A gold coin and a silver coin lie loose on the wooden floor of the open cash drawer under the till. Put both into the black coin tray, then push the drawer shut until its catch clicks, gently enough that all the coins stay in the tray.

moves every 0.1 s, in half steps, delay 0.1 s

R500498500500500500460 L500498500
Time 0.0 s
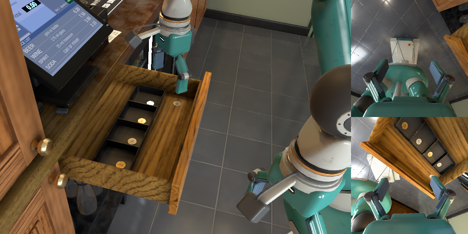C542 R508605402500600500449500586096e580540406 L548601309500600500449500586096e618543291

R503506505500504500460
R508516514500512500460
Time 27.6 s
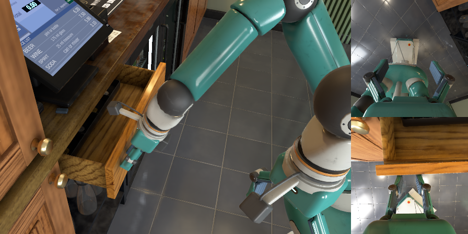C542 R485647377459590511524500597033e561549396 L549601309499600500449500586096e618543291

R400508526503498519508
R406508523503500519500
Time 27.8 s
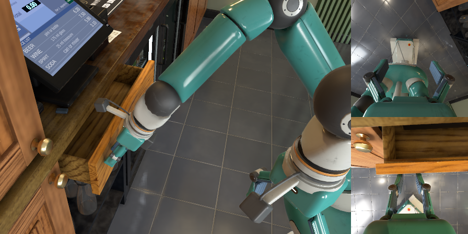C542 R476647379453587512524500597031e557552395 L549601309499600500449500586096e618543291

R417508519502500517500
R432508516501500511500
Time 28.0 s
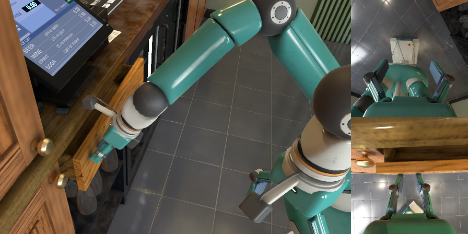C542 R467648381447584513525500597032e553556395 L549601309500600500449500586096e618543291

R448506512
R460506510
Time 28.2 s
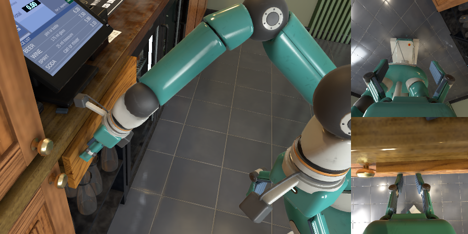C542 R461648383445582514525500597032e550559394 L549601309500600500449500586096e618543291

R470504507501498502500
R476498506
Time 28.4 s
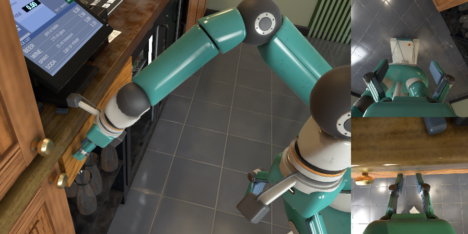C542 R458649383445583513524500597031e548561394 L548602309500600500449500586096e618543291

R474498507
R472498508
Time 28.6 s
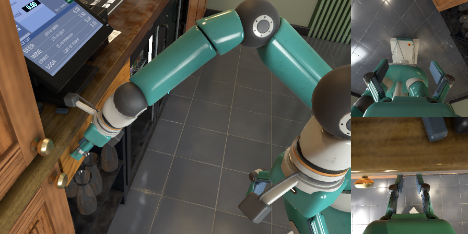C542 R457649384445583514524500597032e547563394 L549601309500600500449500586096e618543291

R472498508
hold
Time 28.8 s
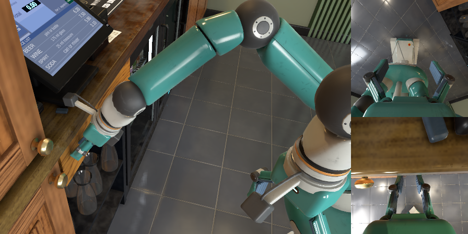C542 R457649384446583513524500597032e546563394 L549601309499600500449500586096e618543291

hold
R495496503
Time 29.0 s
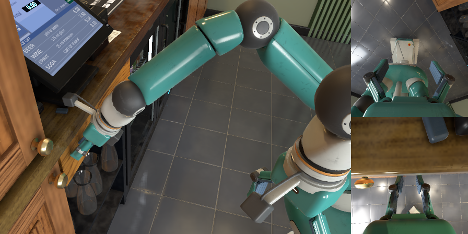C542 R457649384446583513524500597032e546563394 L549601309499600500449500586096e618543291

R519492497501500506540
R550480487502500504540
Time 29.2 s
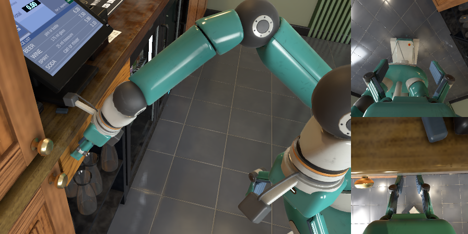C542 R457649384445582513524500597031e547563394 L548602309500600500449500586096e618543291

R577466479501500502540
R578458481500500500540
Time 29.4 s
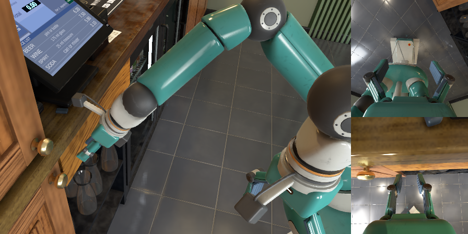C542 R463646382444582514524500597042e550559394 L548602309500600500449500586096e618543291

R569460486500500500540
R554466487500500500535
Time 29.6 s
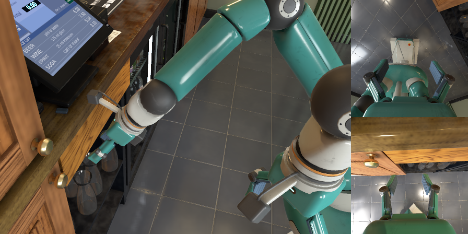C542 R472642380444582514524500597068e556553395 L548601309500600500449500586096e618543291

R540472490
R520484496
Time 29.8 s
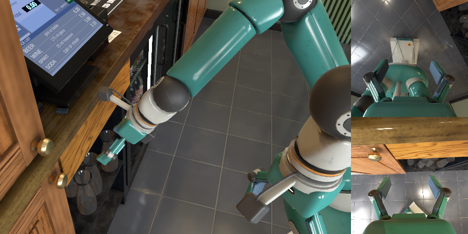C542 R477639379444581514524500597095e561549396 L548601309500600500449500586096e618543291

R506494499
hold
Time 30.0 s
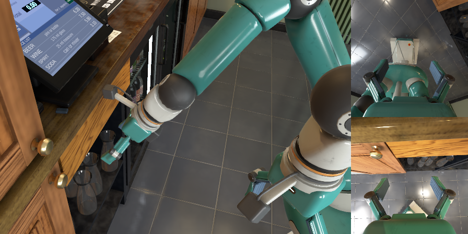C542 R479638378444582514524500597096e563547396 L548601309500600500449500586096e618543291

hold
hold
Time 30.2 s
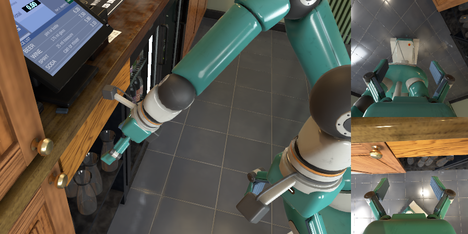C542 R478638378444582514524500597096e563547396 L548602309500600500449500586096e618543291

hold
hold
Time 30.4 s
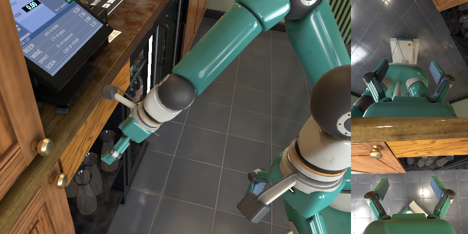C542 R479638378444582514524500597096e563547396 L548601309500600500449500586096e618543291

hold
hold
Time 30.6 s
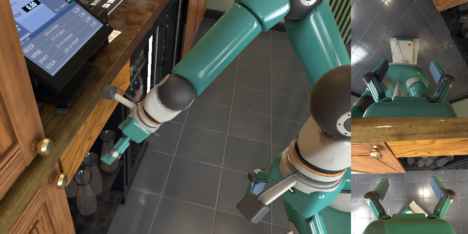C542 R478638378444582514524500597096e563547396 L548601309500600500449500586096e618543291

hold
hold
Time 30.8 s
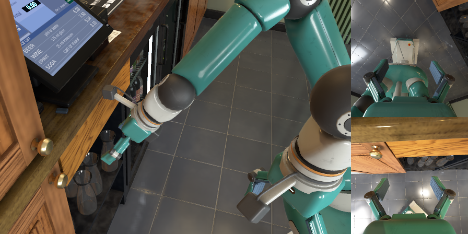C542 R478638378444582514524500597096e563547396 L548601309500600500449500586096e618543291

hold
hold
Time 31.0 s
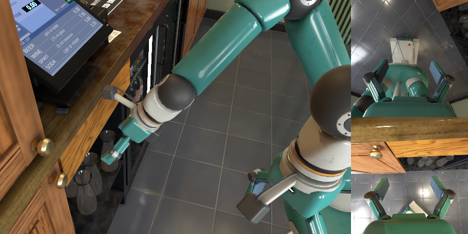C542 R478638378444582514524500597096e563547396 L548601309500600500449500586096e618543291

hold
hold
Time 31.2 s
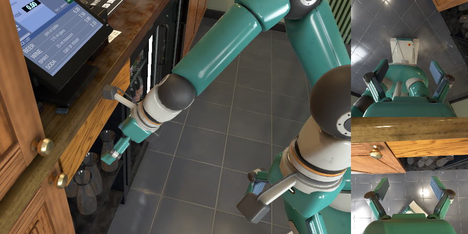C542 R478638378444582514524500597096e563547396 L548601309500600500449500586096e618543291

hold
hold
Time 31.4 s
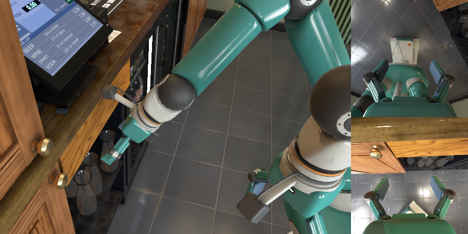C542 R478638378444582514524500597096e563547396 L548601309500600500449500586096e618543291

done
